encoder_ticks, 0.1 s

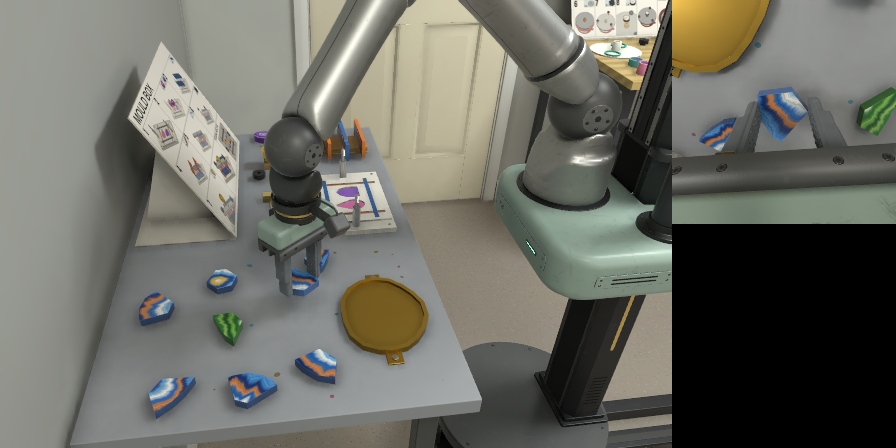R joints 3 41 31 100 -28 47 92, 544 178 55, 0 0 -100, 78 63 0, 47. Torso joints 483. Camera 572 840 612, -10 -82 -57, -99 13 0
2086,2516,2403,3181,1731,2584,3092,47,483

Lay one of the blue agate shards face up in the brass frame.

2118,2517,2469,3201,1685,2600,2890,42,482
